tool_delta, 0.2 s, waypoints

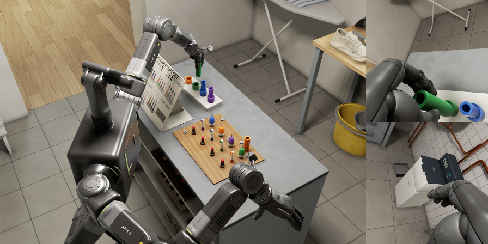R 249 1008 660, 0 100 0, 99 0 -11, 96, tips 15 -12 123, 21 106 124, 4 106 125, -13 107 122, -28 104 102. L 50 1190 1717, 0 100 0, -33 0 -94, 18, tips 16 -28 124, 25 -61 126, 6 -62 125, -10 -43 56, -22 -42 51. Base. Camera 1398, -2 68 73, 100 3 0

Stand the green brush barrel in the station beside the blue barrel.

R500500500500500500500 L481475531500500484485t503481494i498511496m499508496r500500500l501501501 B500500500
